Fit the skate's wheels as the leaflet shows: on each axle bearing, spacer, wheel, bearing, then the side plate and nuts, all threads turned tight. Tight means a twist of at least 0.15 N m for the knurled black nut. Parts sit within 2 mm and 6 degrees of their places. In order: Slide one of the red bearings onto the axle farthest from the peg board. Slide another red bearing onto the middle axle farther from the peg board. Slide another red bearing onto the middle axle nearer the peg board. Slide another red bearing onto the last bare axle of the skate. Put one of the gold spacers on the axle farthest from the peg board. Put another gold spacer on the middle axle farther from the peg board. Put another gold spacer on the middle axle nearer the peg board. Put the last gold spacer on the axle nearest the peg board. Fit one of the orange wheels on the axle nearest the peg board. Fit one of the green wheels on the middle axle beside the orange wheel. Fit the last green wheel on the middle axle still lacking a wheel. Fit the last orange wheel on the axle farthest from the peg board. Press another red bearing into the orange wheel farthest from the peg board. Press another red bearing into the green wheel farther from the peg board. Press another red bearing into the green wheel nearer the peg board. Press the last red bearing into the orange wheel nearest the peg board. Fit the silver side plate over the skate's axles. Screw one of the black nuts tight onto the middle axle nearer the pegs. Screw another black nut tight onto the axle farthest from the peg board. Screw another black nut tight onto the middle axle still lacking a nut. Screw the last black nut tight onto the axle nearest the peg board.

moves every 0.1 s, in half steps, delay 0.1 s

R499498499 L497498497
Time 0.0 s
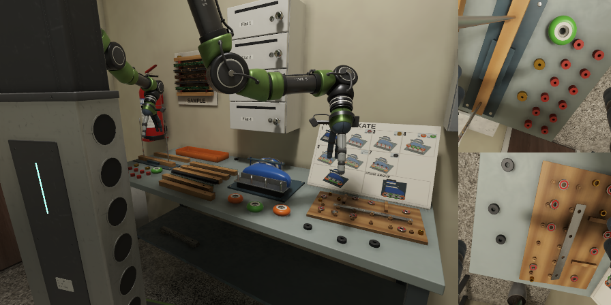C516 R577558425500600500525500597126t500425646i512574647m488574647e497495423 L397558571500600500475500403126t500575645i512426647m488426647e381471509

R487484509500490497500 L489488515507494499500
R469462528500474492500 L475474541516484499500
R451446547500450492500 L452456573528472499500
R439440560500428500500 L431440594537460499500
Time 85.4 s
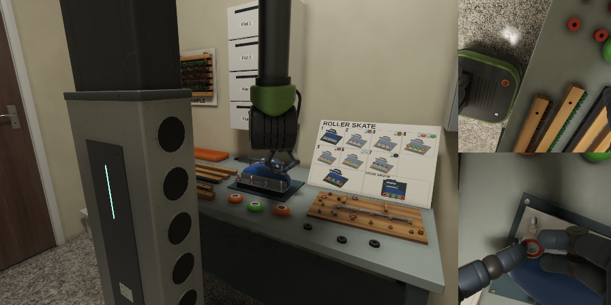C516 R546582469500600500401501515009t500485629i512511630m488511630e522525385 L393567516500600500536500593126t500575645i512426647m488426647e442523434

hold
R498510499499500492500
R497520497499500486500
R497528497499500483500
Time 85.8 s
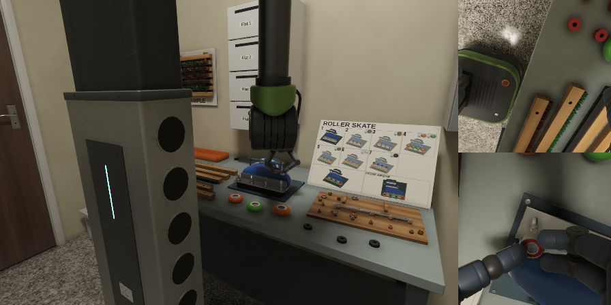C516 R546583469503600499401503515009t500485629i512511630m488511630e522525385 L393567515500600500536500593126t500575645i512426647m488426647e442523434

R497528497499500486500
R498524499
R498520499
R500514500
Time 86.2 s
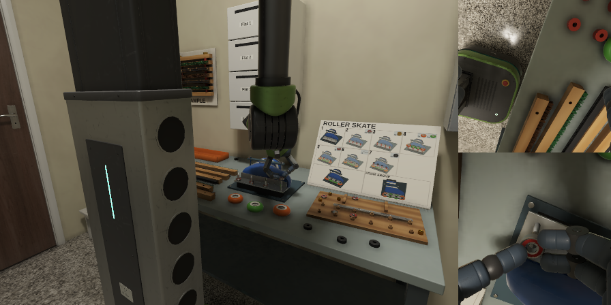C516 R545588469510599498402510515009t500485629i512511630m488511630e522525386 L393567515500600500536500593126t500575645i512426647m488426647e442523434

R500512497
hold
hold
hold
R500500497t500503499i500498499m500498499
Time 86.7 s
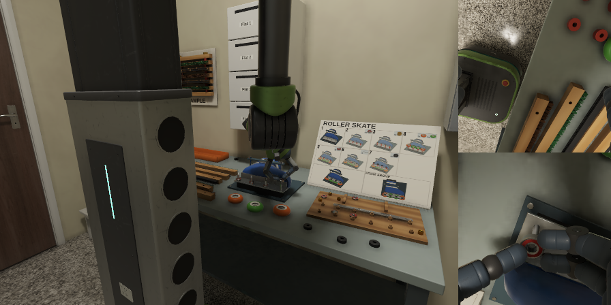C516 R545589469510599499402510515009t500485629i512511630m488511630e522525386 L393568515500600500536500593126t500575645i512426647m488426647e442523434

Rt500500501i500499500m500499500
R500496497t500498500i500502500m500502500
R501492498500500503500t500497500i500503500m500503500
R508476496503500521500
R515464497506500539500t500499500i500504500m500504500
R514466496507500538500i500504500
Ri500503501
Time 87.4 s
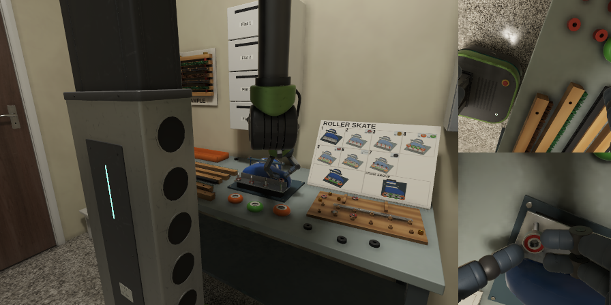C516 R546586468500600500401500515015t500482629i512514630m488514630e522525385 L393567516500600500536500593126t500575645i512426647m488426647e442523434

R503494497t500500501
Rm500501501
hold
Rt500496507i500490503m500490503
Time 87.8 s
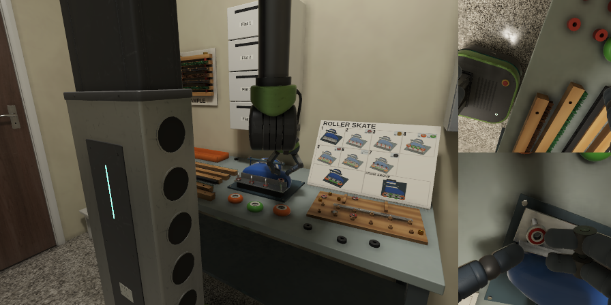C516 R547584468491600502402490515017t500482630i512517631m488516630e522525385 L393567515500600500536500593126t500575645i512426647m488426647e442523434

Rt500511506m500490503
Rt500511506i500490503m500490503
Rt500511506i500489502m500489502
Rt500508506i500489502m500489502
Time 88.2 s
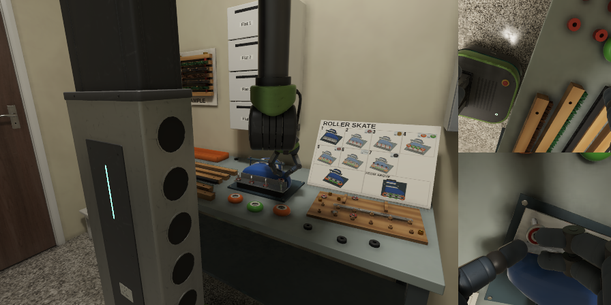C516 R547584468491600502402491515000t500490637i512507634m488507634e522525385 L393567515500600500536500593126t500575645i512426647m488426647e442523434

Rt500502506i500493502m500492502
Rt500499505i500498504m500498504
Ri500502505m500501505
Rt500499502i500503505m500503505
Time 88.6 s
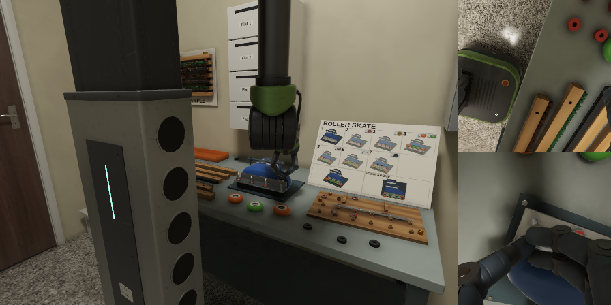C516 R547584468491600502402491515000t500491644i512501639m488501639e522525385 L393567515500600500536500593126t500575645i512426647m488426647e442523434

Ri500505506m500505506
Ri500505505m500506505
hold
hold
R500504497
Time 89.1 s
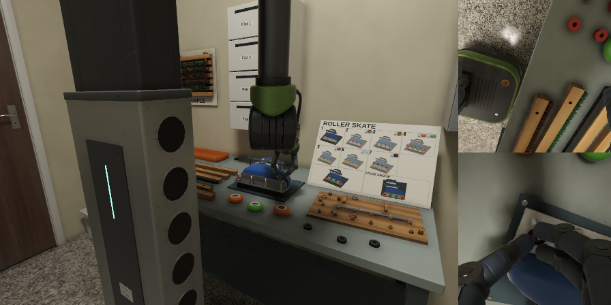C516 R547584468491600502402491515000t500491646i512508646m488508646e522525385 L393567515500600500536500593126t500575645i512426647m488426647e442523434

R500512497
R500516497
R500520497
R500524497m500500501
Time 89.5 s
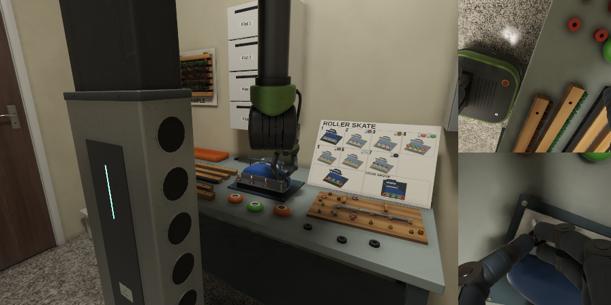C516 R547585468491600502401491514000t500491646i512508646m488508646e522525385 L393567515500600500536500593126t500575645i512426647m488426647e442523434

R501528496
R501534496i500500501m500500502
R501534496i500500502
R501530496m500500502
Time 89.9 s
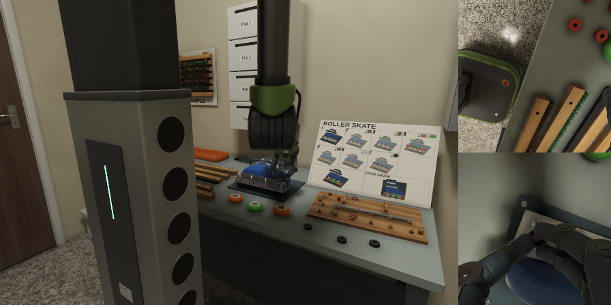C516 R547587468491600502402491514000t500491645i512508646m488508646e522525385 L393567515500600500536500593126t500575645i512426647m488426647e442523434

R501524496
Ri500500501m500501500
Rm500502499
Ri500501500
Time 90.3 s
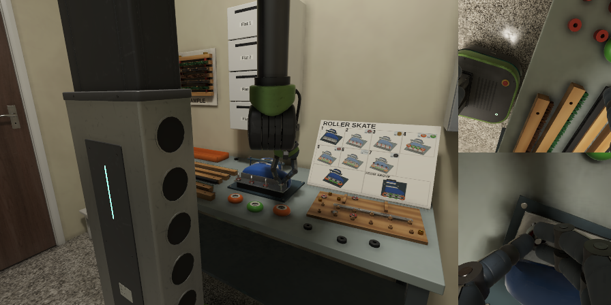C516 R547588468491600502402490514000t500491645i512508647m488508646e522525385 L393568515500600500536500593126t500575645i512426647m488426647e442523434

R501518496m500502500
R500522497497500495500
R498528496496500489500t500499501m500501502
R498534496496500486500
